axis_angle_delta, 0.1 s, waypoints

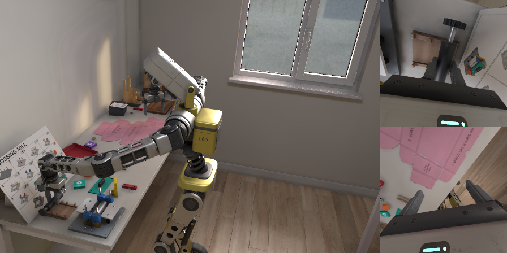R 331 -369 231, -1 0 -100, -71 -70 1, 104. L 556 373 53, 0 0 -100, 100 0 0, 31. Base. Camera -282 1430 1072, 19 -88 -44, -97 -24 6

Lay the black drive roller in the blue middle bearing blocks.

right position: -0.1 0.0 0.0; rotation: 0.42 -0.80 0.44 0.9; gripper: 10.5
left position: -2.6 -0.2 3.4; rotation: 0.57 -0.01 0.82 0.6; gripper: 2.0
base: 0.0 0.0 0.0
